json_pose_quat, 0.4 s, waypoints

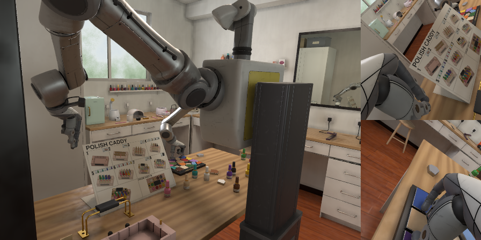R 667 -311 26, 1 -3 -100, -12 -99 2, 24, tips 15 23 122, 17 78 124, 7 48 68, -12 47 60. L 405 453 330, 2 -2 -100, -75 66 -3, 0, tips 17 -41 133, 20 -54 135, 7 -47 74, -11 -44 65. Base. Camera -406 760 579, 69 -70 -19, -71 -71 3
{"right": {"position": [0.667, -0.311, 0.026], "rotation": [0.012, 0.998, -0.061, 0.008], "gripper": 0.024, "thumb": [0.015, 0.023, 0.122], "index": [0.017, 0.078, 0.124], "middle": [0.007, 0.048, 0.068], "ring": [-0.012, 0.047, 0.060]}, "left": {"position": [0.405, 0.453, 0.330], "rotation": [0.007, -0.412, 0.911, -0.013], "gripper": 0.000, "thumb": [0.017, -0.041, 0.133], "index": [0.020, -0.054, 0.135], "middle": [0.007, -0.047, 0.074], "ring": [-0.011, -0.044, 0.065]}, "base": [0.000, 0.000, 0.000]}

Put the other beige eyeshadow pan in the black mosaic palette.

{"right": {"position": [0.666, -0.312, 0.030], "rotation": [0.012, 0.998, -0.061, 0.007], "gripper": 0.028, "thumb": [0.014, 0.019, 0.123], "middle": [0.007, 0.048, 0.069], "ring": [-0.011, 0.046, 0.061]}, "left": {"rotation": [0.004, -0.410, 0.912, -0.010], "thumb": [0.018, -0.044, 0.133], "index": [0.020, -0.056, 0.135]}}
